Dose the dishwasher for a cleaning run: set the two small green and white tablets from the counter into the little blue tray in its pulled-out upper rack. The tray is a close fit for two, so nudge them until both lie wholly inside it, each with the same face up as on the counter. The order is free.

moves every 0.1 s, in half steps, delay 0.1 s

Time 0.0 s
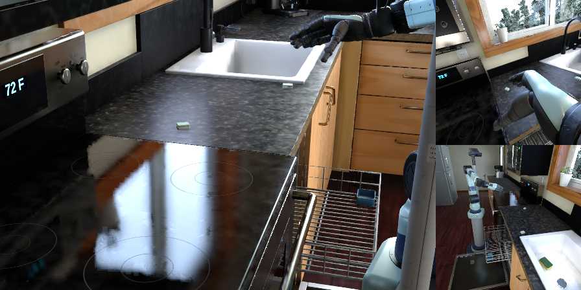C522 R553576599425558469449477583096t515488623i521606624m504606625r487607622l472604602e615533501

hold
Rm500498500
Ri498500500m500481499r500489501l500498501
Ri496500500m500456485r500458494l502476507
Ri495500500m502445462r502437467l506446496
Rm502460456r503450448l507439468
Ri498500500l505462455
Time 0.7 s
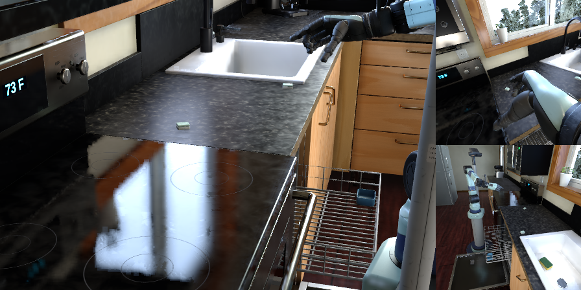C522 R553576599424558469449477583076t515488623i517605624m505552599r488550602l476562605e615533501

Rl501489465
Rm500499494l500500486
Rt500501500i500499500m500500495r500501495l500501494
R495504503501500497500t500512501i500489501
R488508506502502495500t500514501i500487501
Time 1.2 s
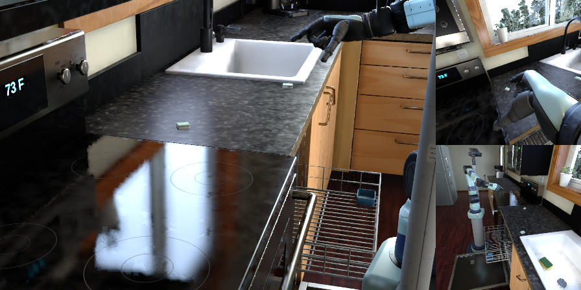C522 R553576599424558469449477583069t515489623i515604624m506543575r490540568l478538561e615533501

R470518516505504488500t500515501i500485501
R448530525510506481500t500513500i500486500
R425544537515510472500t500513500i500487500
R405556547517514464500t500513500i500488500
R393564554519518459500t500511500i500495500
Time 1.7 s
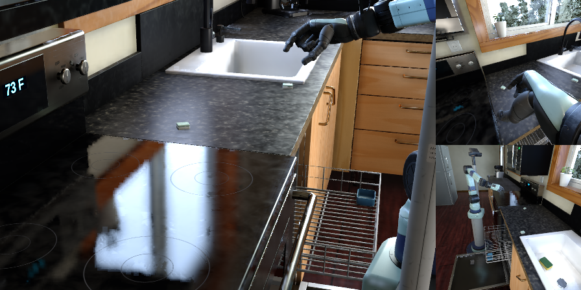C522 R544582603431568475449479583035t515512624i516580625m506544574r490540566l478539560e615532503

R386570557519520459500t500502500i500495500
R384570558518522461500t500502500
R384570558517522464500t500499500i500499500
R384568558513522468500t501514497i501486497m500500499r500500498l500501498
R380570560511520474500t500506499i500495499m501500500r500500499l500500499
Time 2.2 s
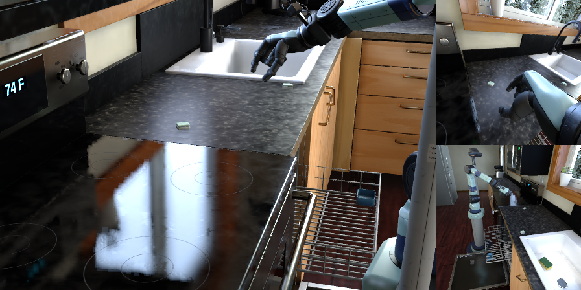C522 R523597615450586491455483588025t515519624i516574625m506543574r490540566l478539560e612531517

R378570561505520479500t501518496i501483496m500500498r500500498l501501498
R378572564501518484500t499495502i499507502m500500501r500500501l501500501
R379576563496518488500t499493502i499508502
R383580565493518490500
R392584561490516494500
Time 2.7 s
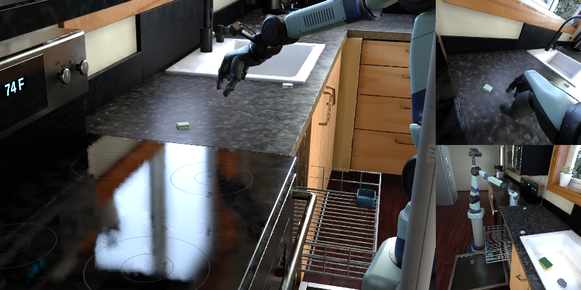C522 R500611627461592498464487592019t515523624i515571625m506543574r490540566l479539559e598533539

R402584558488514495500e384554567
R422578545487510498500
R443568534490508498500
R467550519494504501500
R482532509
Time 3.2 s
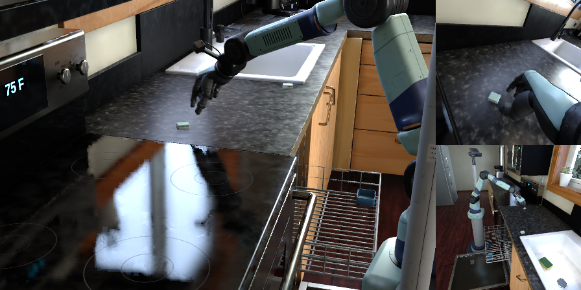C522 R483626637464593493471496596021t515521625i515573626m506543574r490540566l479539560e577543553

R494516505
R498508501
hold
hold
hold
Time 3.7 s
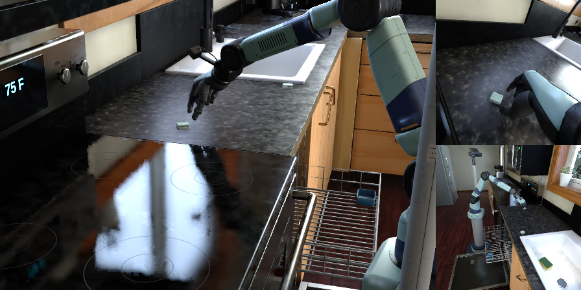C522 R482630638463593493472496596021t514521625i515573626m506543574r490540566l479539560e575545555

hold
R498504501
R494510501
R488522502500502500500
R482532500t501501500i500498500
R480536501
R482536500
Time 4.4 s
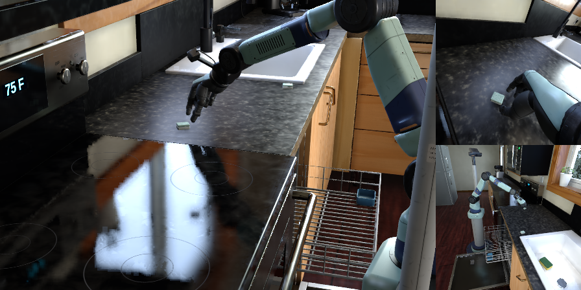C522 R480632638463593493472496596021t515521625i515572626m506543574r490540566l479539560e573546556

R488526502t500501500
R493518499
hold
hold
hold
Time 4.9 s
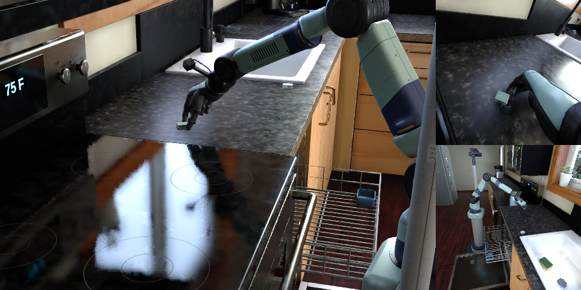C522 R478637638463593493473496596019t515523625i515571626m506543574r490540566l479539560e569549557

Rt500506500i500495500
hold
Rt500506500i500494500
Rt500505500i500494500
Rt500502499i500497499
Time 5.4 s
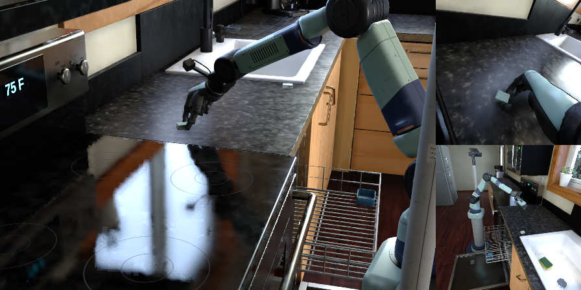C522 R478637638463593493473496596012t515528625i515567626m506543574r490540566l479539560e569549557

Rt500506498i500494498m500500499r500500499l500500499
Rt500511497i501490497m500500497r500500497l500500497
Rt501512497i502489497
Rt501512497i502489497m500500497r500500497l501500497
Rm500500497r500500497l501501498
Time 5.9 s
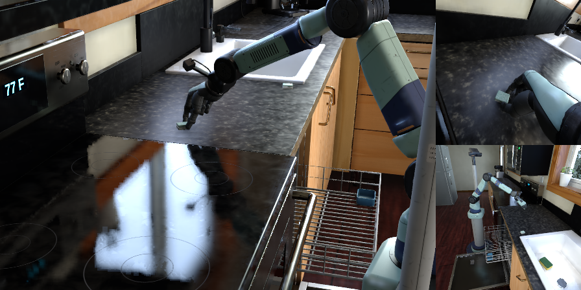C522 R478637638463593493473496596010t515529624i516565625m506543572r490540563l479539557e569549557

Rm500500497r500500497l501501498
Rm500500497r500500497l500500498
hold
Rm500500497r500500497l500500498
hold
R500494500m500500497l500501498
R500484500m500501497r499501498
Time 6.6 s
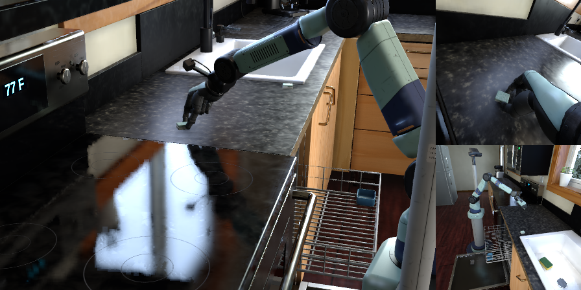C522 R478637638463593493473496596010t515529624i516565625m506544566r491540558l479540552e569549557

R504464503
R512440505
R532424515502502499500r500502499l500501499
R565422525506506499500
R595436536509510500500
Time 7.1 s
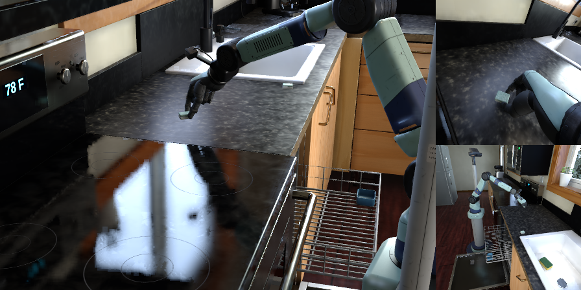C522 R480628639463593494473496596010t515529624i516565625m506545563r490542556l478541551e572546556

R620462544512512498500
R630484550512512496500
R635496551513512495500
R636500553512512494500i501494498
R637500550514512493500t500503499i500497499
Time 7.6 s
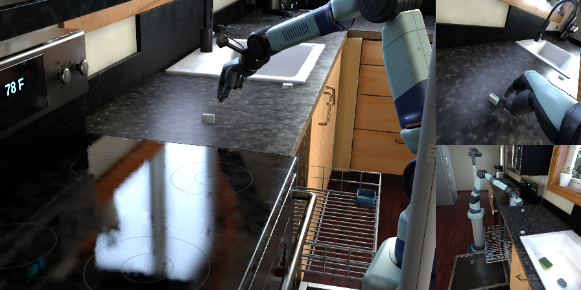C522 R504622648465593504481488597000t516540622i517555623m506545563r490543556l478542551e583540551

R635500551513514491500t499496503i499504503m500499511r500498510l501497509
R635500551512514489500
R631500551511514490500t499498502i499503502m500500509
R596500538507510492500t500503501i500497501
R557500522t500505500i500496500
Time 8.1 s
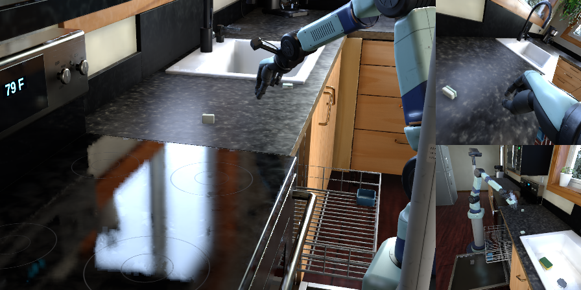C522 R531622659471595515488481597000t515537624i516559625m506543574r490541565l479539559e591537549

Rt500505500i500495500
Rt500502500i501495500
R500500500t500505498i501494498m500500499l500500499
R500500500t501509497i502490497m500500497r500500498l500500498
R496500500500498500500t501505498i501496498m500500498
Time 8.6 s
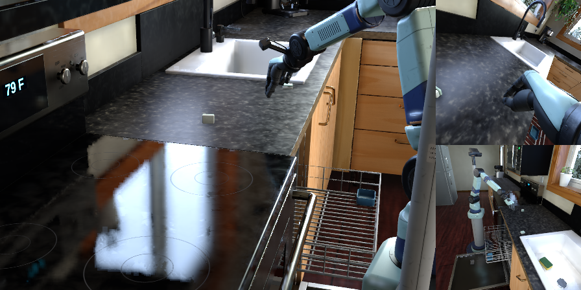C522 R536622661473595516490480597000t515541624i517553626m506544574r490541566l479539559e593537549

R491498500499494498500t500490500i499510500m499500500r500500499l500501500
R479498499500486496500t500477500i498522500m500500502r500500502l500500501
R470498498499478494500t500476500i498523500m500500502l500500502
R457498495499468489500t500483500
R450496495498460488500
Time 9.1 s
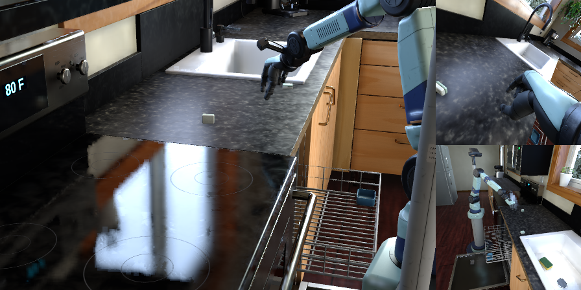C522 R532622661474596514482481596023t515521624i515574626m506544574r490541566l478539559e594537551

R445496495498454488500
R446494496496452488500
R448494495497450490500
R451494496495450491500
R453496495495450491500
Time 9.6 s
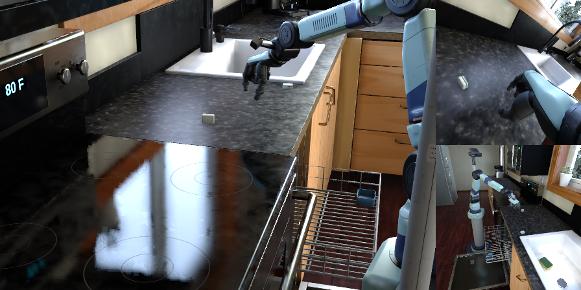C522 R522621659479598505451485586029t515516624i515577625m506544574r490541566l478539560e601540561

R452496498495450494500
R452496498495450494500
R453498497493450495500
R453498495493450495500
R453500495493450495500
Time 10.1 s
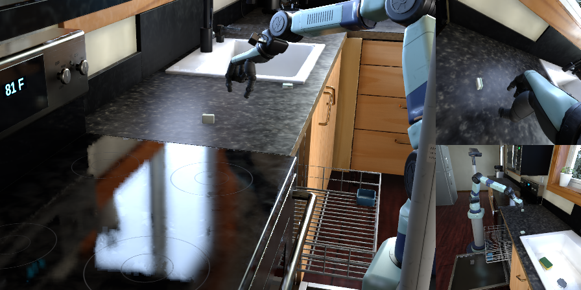C522 R513620658485599495424492565029t515516624i515577625m506544574r490541566l478539560e605548575

R451500496492450497500
R449502497492450497500
R449504497491450500500
R448506495491450500500
R448510495489452501500
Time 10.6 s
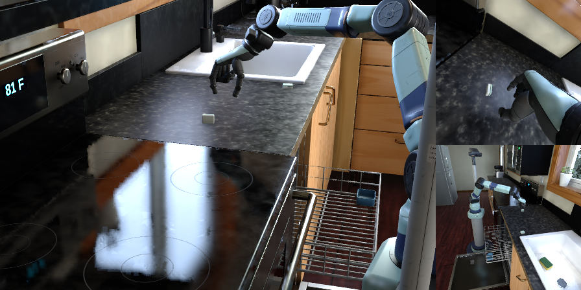C522 R503620657490598485407496536029t515516624i515577625m506544574r490541566l478539560e602560588

R451516496489454501500
R458520497489462501500
R470522498492470502500
R481518499
R490514498498490501500
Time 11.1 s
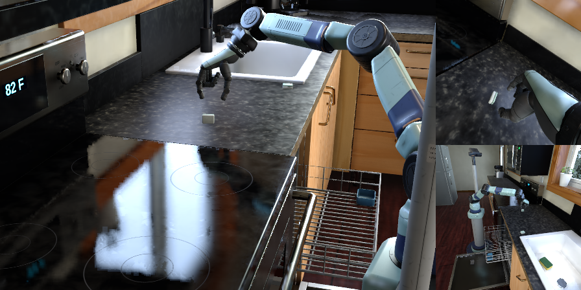C522 R495623656495597477400497509029t515516624i515577625m506544574r490541566l478539560e591576598

hold
R499506498
R500504500
R500502500
hold
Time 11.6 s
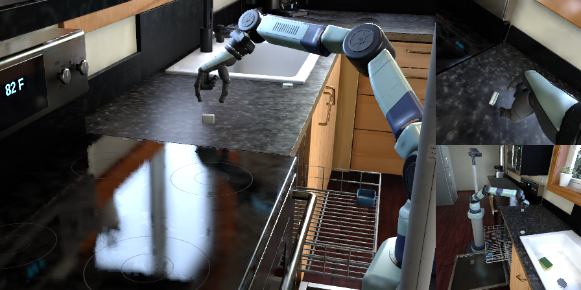C522 R494625656495597476400497506029t515516624i515577625m506544574r490541566l478539560e589578600

hold
R498502496
R497506490
R495514482
R493522474
R493534470500498500500
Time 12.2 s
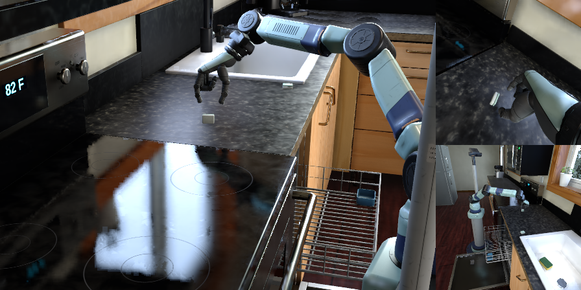C522 R494626655495597476400497506029t515516624i515577625m506544574r490541566l478539560e589578599

R493542470
R495544478
R496540488
R498528496
R500518500
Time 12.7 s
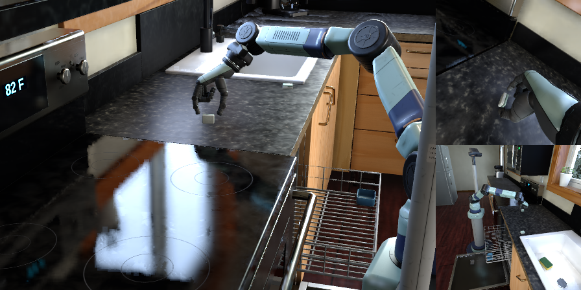C522 R492633650496597476400497505029t515516624i515577625m506544574r490541566l478539560e592576599

hold
hold
hold
Rt500506500i500495500
hold
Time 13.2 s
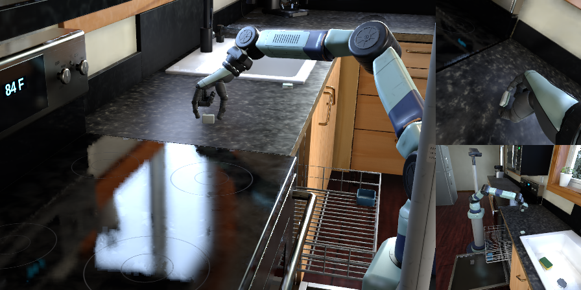C522 R492635650496597476400497505029t515516624i515577625m506544574r490541566l478539560e592577600

Rt500505500i500495500
Rt500504500i500495500
Rt500504500i500495500
Rt500504500i500495500
Rt500501500i500498500
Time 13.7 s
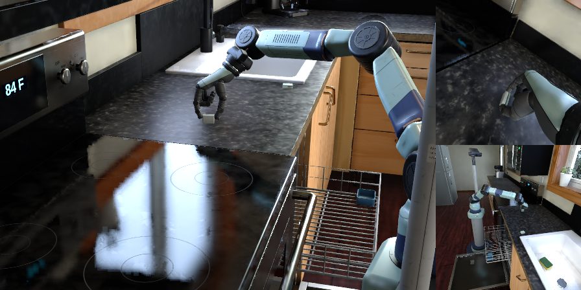C522 R492635650496597476400497505018t515523624i515570626m506544574r490541566l478539560e592577600

Rt500504499i501494499m500500499r500500499l501500499
Rt500507498i501492498m500500497r500500497l501500497
Rt500508498i501491498
Rm500500497r500500497l501500497
Rt501508499m500500497r500500497l501500497
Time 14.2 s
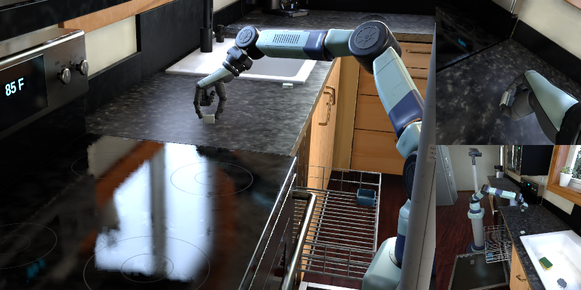C522 R492635650496597476400497505017t515524624i515568625m506544571r490541563l479539557e592577600

Rm500500497
Rm500500497r500500497l500500498
hold
R501500497506500499500m500500497r500501498l500501499
R501500493520500499500
R500498487533500499500
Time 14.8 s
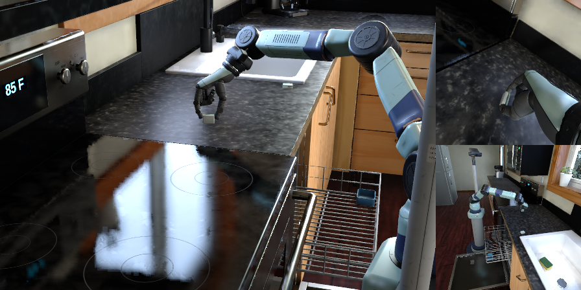C522 R492635650496597477400497505017t515524624i515568625m506544566r490541559l479539554e592577599

R499498485542500498500m500501499r499501498l500501499
R498498483545500499500
R498498483546500498500
R500500482546500498500
R500500482546500498500
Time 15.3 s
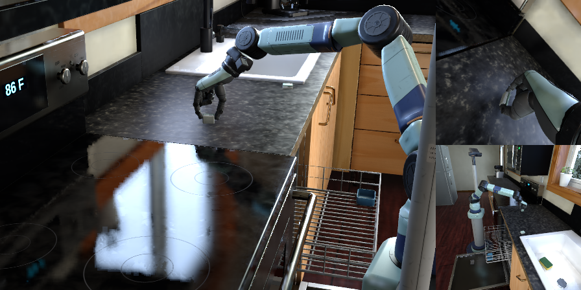C522 R492635648497600502400497505017t515524624i515568625m506545564r490542557l479541552e596565592

R500502482546500498500
R500502482546500498500
R498504483546500498500
R498504483546500497500
R499504485538500498500
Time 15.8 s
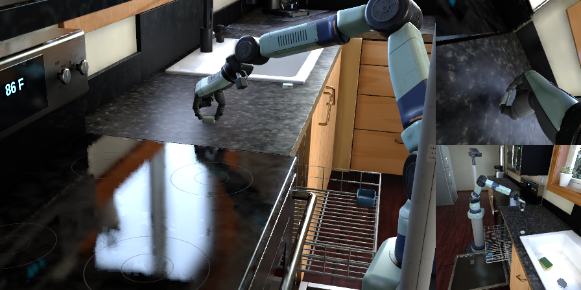C522 R492635646498594534400497504017t515524624i515568625m506545564r490542557l478541552e596554581

R500504487527500500500
R502504490
R500504491
R500504491
R499506489
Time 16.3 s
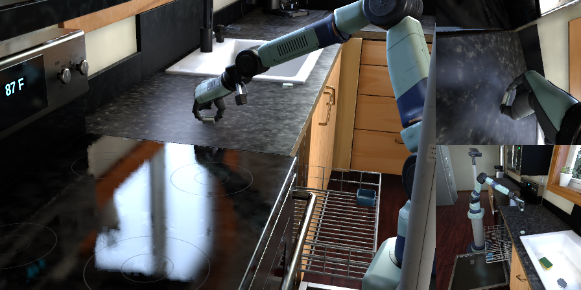C522 R492636644498587550400496503017t515524624i515568625m506545564r490542557l478541552e592548572

R499506489t500504499i500496499
Rt501500500i500500501
Rt500498500i500502500
R500502500t500496500i500504500
Rt500492500i500508499m500499502r500500502l500500502
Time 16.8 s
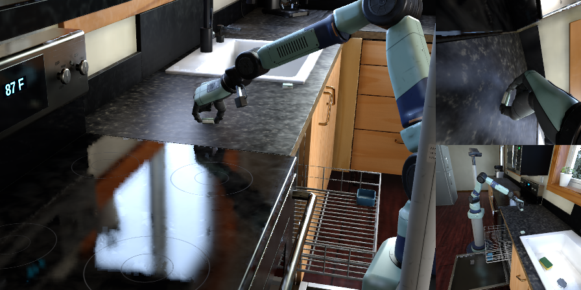C522 R492637642498587550400497503019t515523624i515570626m506545564r490542557l478541552e591548571

Rt500494500m500499505l501498503
Ri500504500m500499507r500499506l500498505
Rm500500506
Rm500500505r500499505l500500503
Rr500500502l501500502
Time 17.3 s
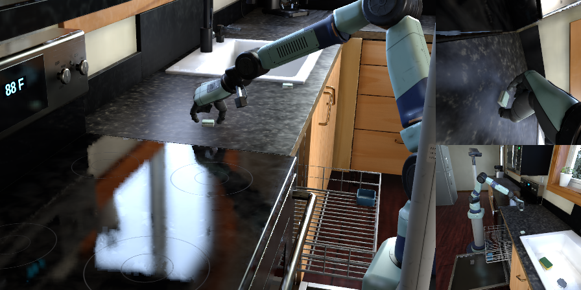C522 R492637642499587550400496503029t515516624i515577625m506543571r490541563l478539557e591548572

Rr500500502
hold
Rl500500501
hold
R500498500
R500490500
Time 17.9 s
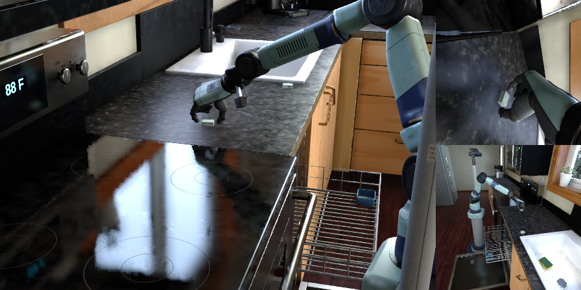C522 R492637642499587550400496503030t515516624i515577625m506543574r490541566l478539560e591548572

R500480500
R500472500498506505500
R500470500497512511500
R501474502491522518500
R503480501488528524500
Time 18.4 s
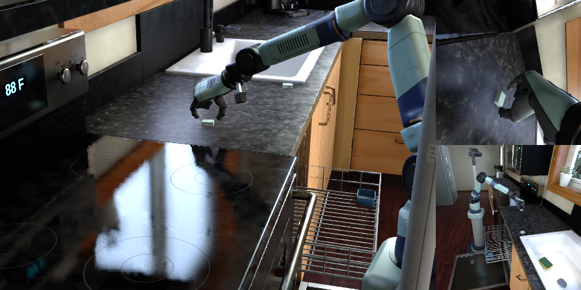C522 R492633642498587549400494506030t515516624i515577625m506543574r490541566l478539560e592547570

R503486501485534528500
R503488501483536529500
R503488501483538529500
R505490502483538529500
R505490502483538527500
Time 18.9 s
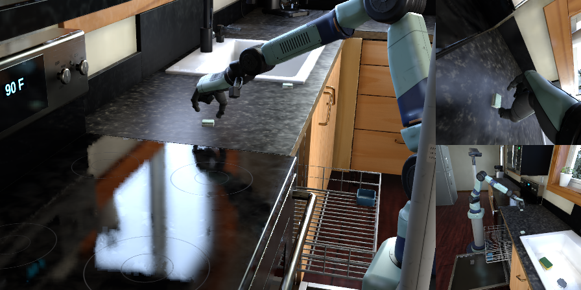C522 R492630642492591542406479528030t515516624i515577625m506543574r490541566l478539560e590544564

R508490503483538527500
R508490503482540525500
R509492500482540525500
R509494500481540524500
R510496502479540525500
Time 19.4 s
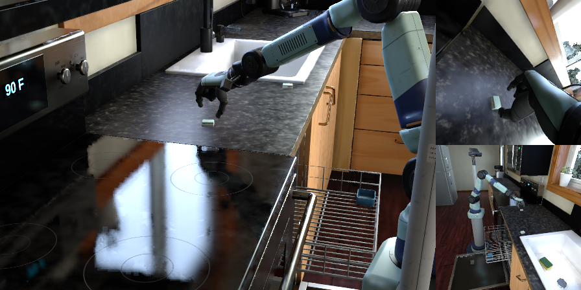C522 R493629642485593533423468555030t515516624i515577625m506543574r490541566l478539560e583541554

R510494502478540523500
R510496502478540523500
R511498499479538520500
R512500501479538520500
R512500501476538519500
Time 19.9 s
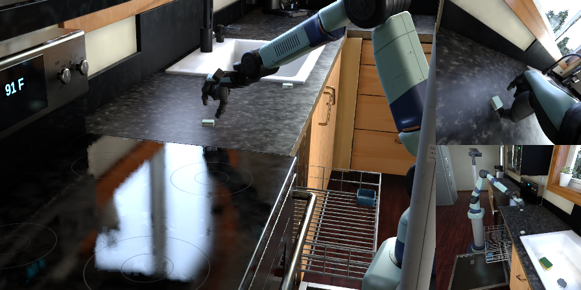C522 R495628642477594524446467578030t515516624i515577625m506543574r490541566l478539560e575541544

R510500502476540519500
R510500502475540517500
R512500501474540516500
R512498501474540516500
R512498501474540516500
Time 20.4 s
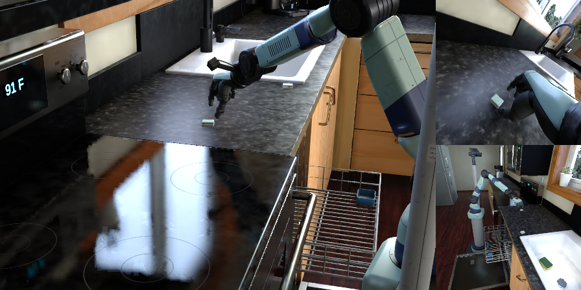C522 R497628642471594516473476593030t515516624i515577625m506543574r490541566l478539560e567543536

R512498501473538514500
R512500501475534513500
R511502499480526508500
R506500499486520507500
R506500499491512505500
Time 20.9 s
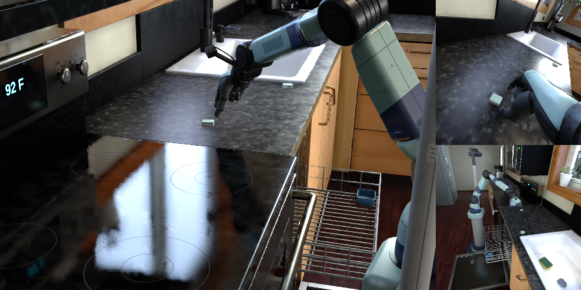C522 R499628642464593507499492600030t515516624i515577625m506543574r490541566l478539560e561546532

R503500501495508503500
hold
hold
hold
hold
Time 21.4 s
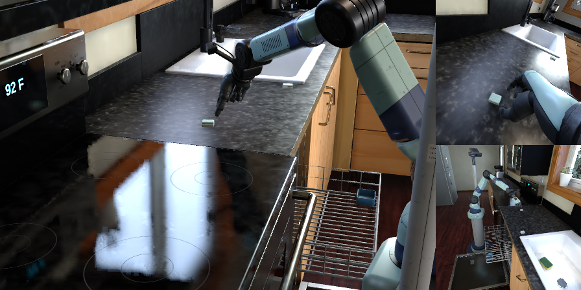C522 R500628642463593505505496600030t515516624i515577625m506543574r490541566l478539560e560546531

hold
R497506499t500503500i500498500
R494514501t501507499i501493499m500500499r500500499l501501499
R486528503t500502500i500498500m499500500r500499500l501500500
R480538506t500505499i500494499m500500499r500500499l500500499
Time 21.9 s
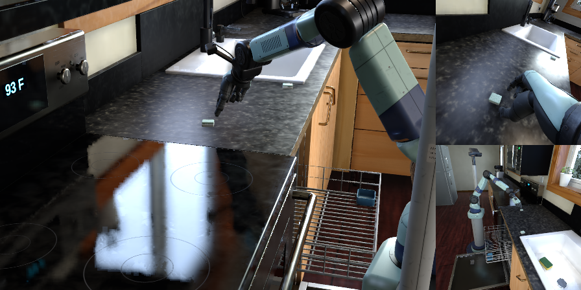C522 R499628642463593506505496600025t515518624i515575625m506543574r490541566l479539559e560547532

R477544508t500499500i500500501m500500501r500500501l500500501
R481542507t500504500i500495500m500500499r500500499l500500499
R485532506t500502501i500499501m500500501r500500501l500500501
R492522502t500503500i500496499r501500500l501500500
Rt499500500i500501500r500500501l500500501
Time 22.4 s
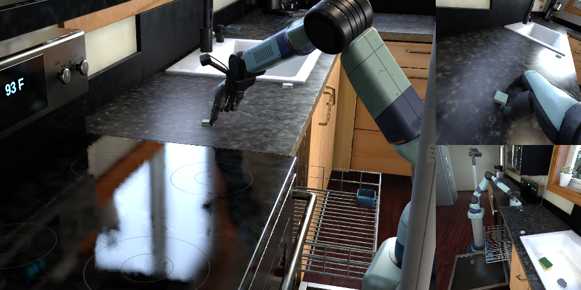C522 R496636643463593505505496600019t516523624i515570626m506543573r490540565l478539559e555550534

R498504501
hold
Rt500504500i500495500
hold
Rt500504500i499495500
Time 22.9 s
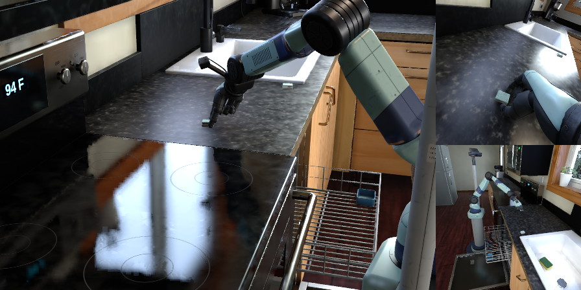C522 R495637643463593505505496600016t515525624i515568626m506543574r490540566l478539560e554551535

Rt500504500i500495500
Rt500504500i500494500
Rt500501500i500497499
Rt501506499i501493498m500500498r500500498l501500498
Rt501510497i502489496m500500497r500500497
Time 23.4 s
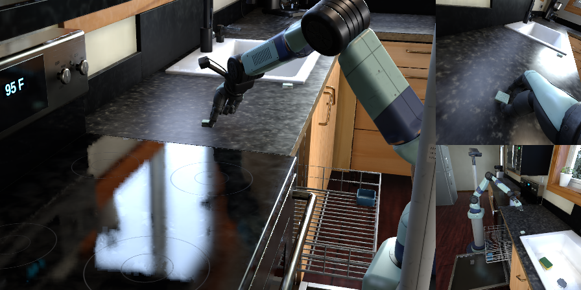C522 R495637643463593506505496600012t515527625i515565626m506543574r490540566l478539560e554551535

Rt501512497m500500497r500500497l501501497
Rt501513497i502488497m500500497r500500497
Ri501489497m500500497r500500497l501500497
Rm500500497r500500497l500500498
Rt501512497m500500497r500500497l500500498
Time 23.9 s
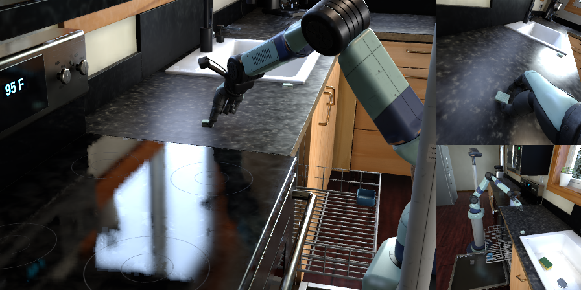C522 R495637643463593505505496600010t515528624i515564625m506544569r490540561l479539556e554551535

Rm500500497r500501497l500500498
hold
R500494500m500500497r500501498l500501498
R500484500
R505462502
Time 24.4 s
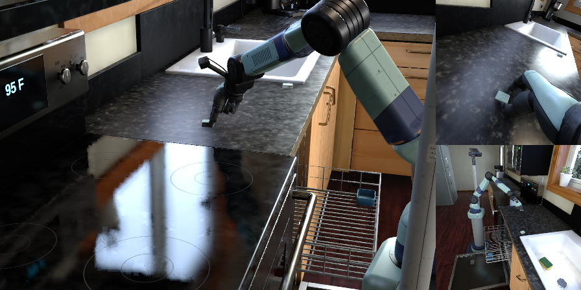C522 R495637643463593505505496600010t515528624i515564625m507544565r490541558l478540553e554551535

R512438505m500501498r500501498l500501499
R536424513502502499500
R567422528506504499500
R600440540510504497500
R623464551512506496500
